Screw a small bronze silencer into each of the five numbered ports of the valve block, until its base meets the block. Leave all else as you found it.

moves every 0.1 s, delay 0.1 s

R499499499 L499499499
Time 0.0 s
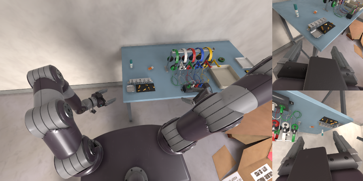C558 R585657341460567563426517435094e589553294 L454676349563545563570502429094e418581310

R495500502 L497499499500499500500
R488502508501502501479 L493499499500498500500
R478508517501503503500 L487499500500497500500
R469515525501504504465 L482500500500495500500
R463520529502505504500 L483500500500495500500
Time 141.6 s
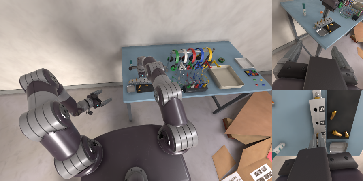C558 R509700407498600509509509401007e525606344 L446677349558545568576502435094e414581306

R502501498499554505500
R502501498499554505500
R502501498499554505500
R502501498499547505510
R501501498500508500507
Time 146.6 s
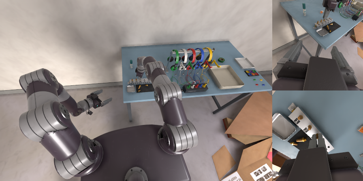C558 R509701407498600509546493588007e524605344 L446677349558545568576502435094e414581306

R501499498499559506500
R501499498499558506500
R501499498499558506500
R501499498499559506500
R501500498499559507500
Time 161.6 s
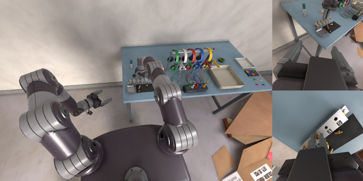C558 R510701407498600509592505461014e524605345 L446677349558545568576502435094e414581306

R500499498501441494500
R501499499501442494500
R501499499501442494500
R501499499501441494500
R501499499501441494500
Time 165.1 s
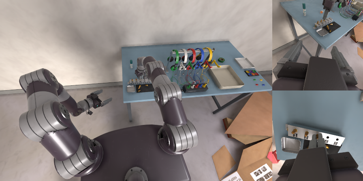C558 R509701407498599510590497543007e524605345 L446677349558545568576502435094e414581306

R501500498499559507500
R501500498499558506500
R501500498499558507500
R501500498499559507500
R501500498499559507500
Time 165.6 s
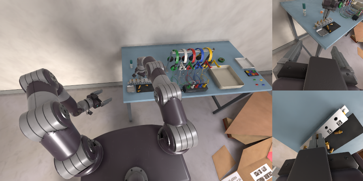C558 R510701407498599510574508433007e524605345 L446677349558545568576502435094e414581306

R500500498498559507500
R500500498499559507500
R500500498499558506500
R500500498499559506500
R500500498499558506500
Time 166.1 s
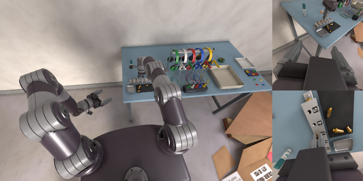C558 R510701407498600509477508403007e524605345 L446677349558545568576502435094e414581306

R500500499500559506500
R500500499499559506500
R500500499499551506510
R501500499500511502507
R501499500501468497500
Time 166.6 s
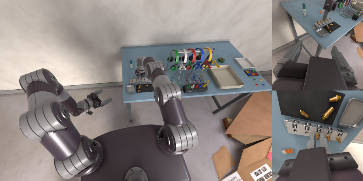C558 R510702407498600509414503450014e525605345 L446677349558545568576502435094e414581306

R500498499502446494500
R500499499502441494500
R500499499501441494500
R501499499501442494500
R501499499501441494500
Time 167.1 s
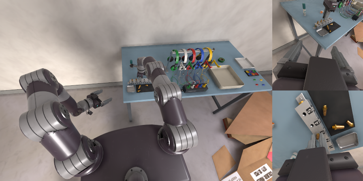C558 R509701407498600509488509401014e524605345 L446677349558545568576502435094e414581306

R501499499501441494500
R500499499501441494500
R500499499501441494500
R501499498501442494500
R501499498501441494500
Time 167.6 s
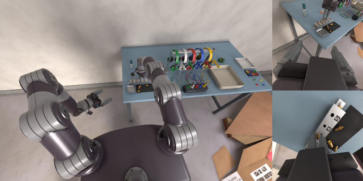C558 R509702407498600509588506452014e524605345 L446677349558545568576502435094e414581306

R501499499501442494500
R500499499501441494500
R500499499501441494500
R501499499501442494500
R501499499501442494500
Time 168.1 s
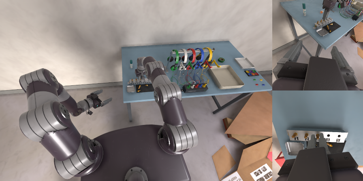C558 R509702407498600509589497545014e524605345 L446677349558545568576502435094e414581306

R501499499501442494500
R500499499501441494500
R500498499502441494500
R500498499502441494500
R501499499501441494500
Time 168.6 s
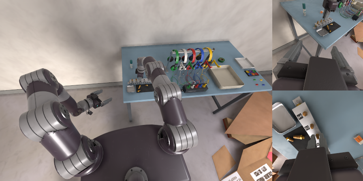C558 R509701407498600510504490599014e524605345 L446677349558545568576502435094e414581306

R501500499501442494500
R501499499501442494500
R500498499501441494500
R500499499501441494500
R501499499502441495500
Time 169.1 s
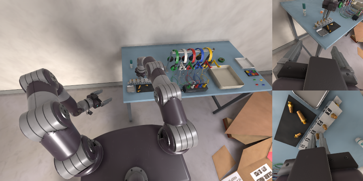C558 R509701407498600509414494551014e524605345 L446677349558545568576502435094e414581306

R501499499502446495500
R501499499501466497500
R500499498500487499500
R501499499500498500500
hold
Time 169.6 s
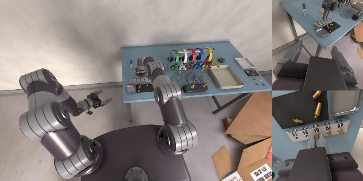C558 R509701407498600509400499490014e524605345 L446677349558545568576502435094e414581306

R501499499500504500486
R500499499500524502500
R501499499499545505500
R501499499499556506500
R501499499499558506500
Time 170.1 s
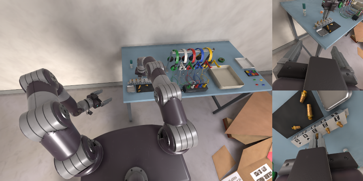C558 R509701407498600509410494543007e524605345 L446677349558545568576502435094e414581306

R501499499499559506500
R501499499499559507500
R501499499499559507500
R501499499499559506500
R501499498499559506500
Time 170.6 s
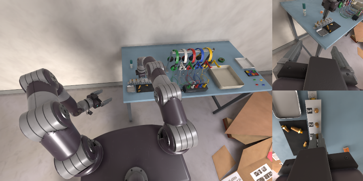C558 R509701407498600509484491598007e524605345 L446677349558545568576502435094e414581306

R501499498499558506500
R501499498499558506500e501505498 Le500500502
R501499498499559506500
R501499498499559506500
R501499498499558506500
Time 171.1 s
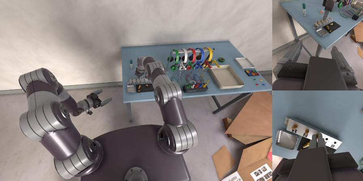C558 R509701407498600510585496552007e525605344 L446676348558545568576502435094e414581306

R501499498499559506500
R501500498499559506500
R501500498499558507500
R501500498499558507500
R501500498498558507500
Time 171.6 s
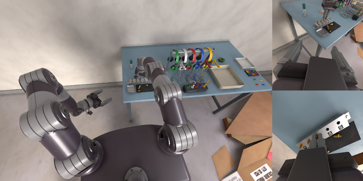C558 R510701407498599510592505460007e524605344 L446676349558545568576502435094e414581306

R501500498498559507500
R501500498499558507500
R501500498499559506500
R501500498499559506500
R501500498499558506500
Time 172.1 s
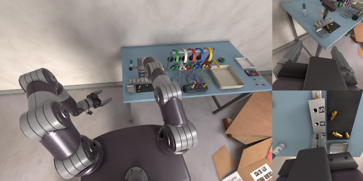C558 R510701407498600509508509401007e525606344 L446676349558545568576502435094e414581306

R501500498500558506500
R501500498499559506500
R501500499499559506500
R501500499499551505510
R501500498500511501507
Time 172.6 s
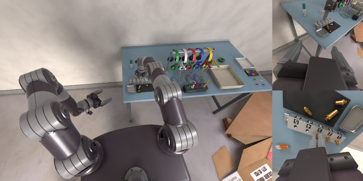C558 R510701407498600509417504444007e525606344 L446676349558545568576502435094e414581306

R501499499501468497500
R500498500501446495500
R500499499501441494500
R500499499502441494500
R500499499502442494500
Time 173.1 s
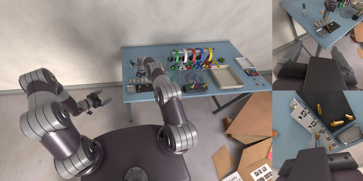C558 R510701407498600509478509403014e524606344 L446676349558545568576502435094e414581306

R501499499501442494500
R501499499501441494500
R501499499501441494500
R500499499501442494500
R500499498501442494500
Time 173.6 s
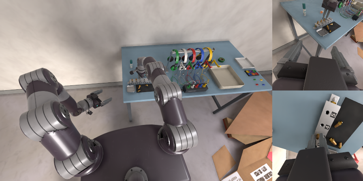C558 R509701407498600509575508434014e524606344 L446676349558545568576502435094e414581306

R501498499501441494500
R501499499501441494500
R501499499501442494500
R500499499501442494500
R500499499501441494500
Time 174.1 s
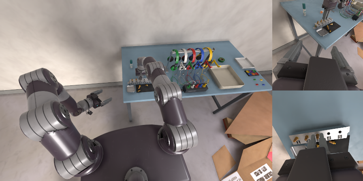C558 R509701407498600509594499534014e524606345 L446676349558545568576502435094e414581306

R500499498501441494500
R501499499502442494500
R501499499502441494500
R501499499501441494500
R501499499501442494500
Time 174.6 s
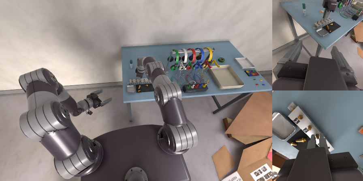C558 R509701407498600509515491598014e524605345 L446676349558545568576502435094e414581306

R501499499501441494500
R500499498501441494500
R500499499502442494500
R500499499502442494500
R501499499501442494500
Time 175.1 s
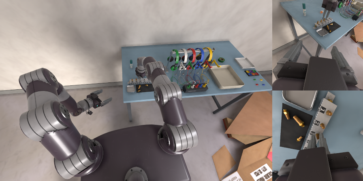C558 R509701407498600510420493560014e524605345 L446676349558545568576502435094e414581306

R501499499501441494500
R501499499501445495500
R501499499501465497500
R501499499501487499500
hold
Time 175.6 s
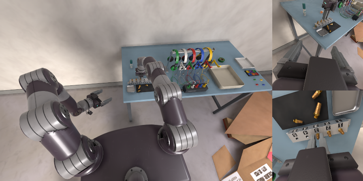C558 R510701407498600510400499490014e524605345 L446676349558545568576502435094e414581306

hold
R500499499499524502486
R500499499499548505500
R500499499499558506500
R501499499499558506500
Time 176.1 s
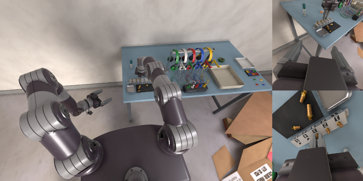C558 R509701407498600510406495533007e524605345 L446676349558545568576502435094e414581306

R501499499499559506500
R501499499499559506500
R501499499499559507500
R501499499499558507500
R501499499499559506500
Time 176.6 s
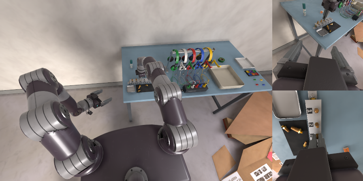C558 R509701407498600509484491598007e524605345 L446676349558545568576502435094e414581306

R501499498499559506500
R501499498499558506500
R501500498499558506500
R501500498499559506500
R501500498499558506500
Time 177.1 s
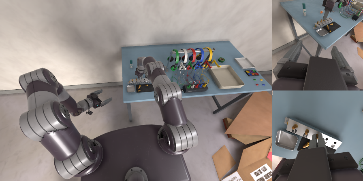C558 R509701407498600510579496561007e524605345 L446676349558545568576502435094e414581306

R501500498498558506500
R501500498498559506500
R501500498499559507500
R501500498499559507500
R501500498499558507500
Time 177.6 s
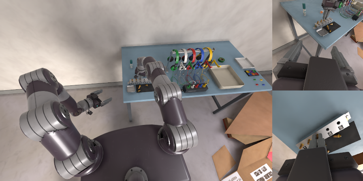C558 R510701407498600510587506450007e524605345 L446676349558545568576502435094e414581306

R501500498499558506500
R501500498499558506500
R501500498499559507500
R501500498499559507500
R501500498499559507500
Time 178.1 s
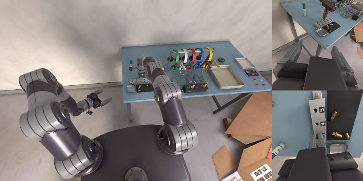C558 R510701407498600509508510401007e524605345 L446676349558545568576502435094e414581306

R501500498499559506500
R501500498499559506500
R501500499499559506500
R501500499499551505510
R501500499500511501507
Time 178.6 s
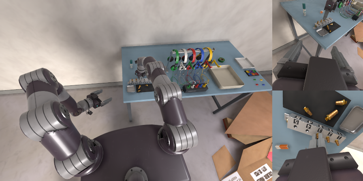C558 R510701407498600509417504444012e525605345 L446676349558545568576502435094e414581306

R500499499501466497500
R500499499501443494500
R500498499501439494500
R500498499502439494500
R501499499502439494500
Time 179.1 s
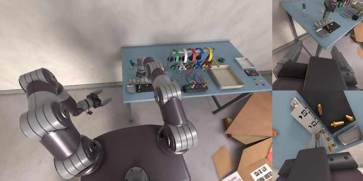C558 R509701407498600509471508405014e524606345 L446676349558545568576502435094e414581306

R501499499501439494500
R501499499501439494500
R500499499501438494500
R500499499501439494500
R500499499502440494500
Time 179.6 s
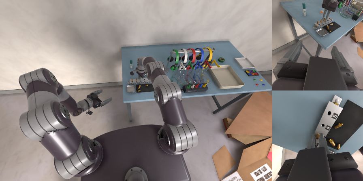C558 R509702407498600509573508432014e524605345 L446676349558545568576502435094e414581306

R501499499502439494500
R501499498501439493500
R501499499501439493500
R500499499501439494500
R501499499501439494500
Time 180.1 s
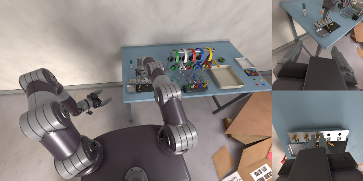C558 R509702407498600509589498546014e524605345 L446676349558545568576502435094e414581306

R501499499502439494500
R501499499502443494500
R500499499501464496500
R500499499500485498500
hold
